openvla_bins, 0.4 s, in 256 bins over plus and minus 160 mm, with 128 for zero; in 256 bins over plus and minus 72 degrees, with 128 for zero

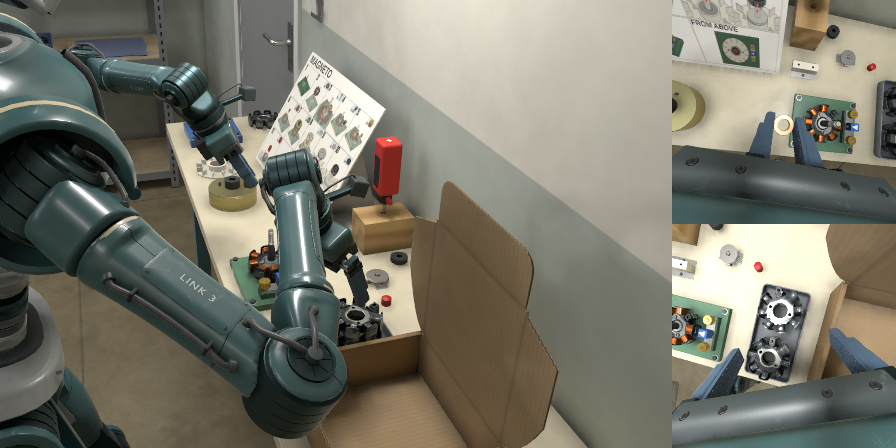R -7 83 1017, 23 69 69, 71 36 -60, 110. L -162 -88 1281, 45 70 55, 26 48 -84, 24. Base. Camera 720, 3 -87 -49

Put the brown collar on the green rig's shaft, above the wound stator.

128 128 128 128 128 128 255 128 128 128 128 128 128 30 132 138 130
